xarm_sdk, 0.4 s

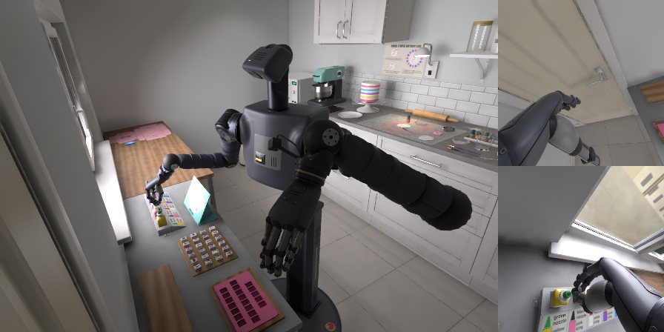R 313 -532 168, 0 0 -100, 63 -78 0, 6, tips 16 36 124, 24 58 125, 7 56 125, -10 43 56, -22 42 51. L 465 324 474, 0 0 -100, -100 0 0, 96, tips 15 12 123, 21 -106 124, 4 -106 125, -13 -107 122, -28 -104 102. Base. Camera 809 578 860, -64 -63 -44, -67 74 -7
right.set_servo_cartesian([313.4, -531.5, 167.8, -180.0, -0.3, 39.1])
right.set_gripper_position(49)
right.move_thumb(15.5, 36.4, 123.8)
right.move_index(23.7, 57.6, 125.1)
right.move_middle(6.6, 56.2, 125.5)
right.move_ring(-10.1, 43.0, 55.6)
right.move_little(-21.9, 42.2, 50.9)
left.set_servo_cartesian([465.5, 324.1, 474.1, 180.0, 0.0, -90.0])
left.set_gripper_position(850)
left.move_thumb(15.1, 12.0, 123.1)
left.move_index(21.1, -105.7, 124.2)
left.move_middle(4.0, -106.2, 125.3)
left.move_ring(-12.5, -106.9, 121.5)
left.move_little(-28.1, -104.4, 102.2)
base.move(0.0, 0.0, 0.0)

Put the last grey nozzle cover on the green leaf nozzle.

right.set_servo_cartesian([312.6, -533.2, 163.3, -181.0, -0.1, 38.4])
right.set_gripper_position(0)
right.move_thumb(15.5, 46.0, 120.9)
right.move_index(22.8, 53.6, 123.9)
right.move_middle(6.2, 50.3, 123.0)
right.move_ring(-10.2, 43.3, 55.4)
right.move_little(-21.2, 41.4, 51.6)
base.move(0.1, 0.0, 0.0)
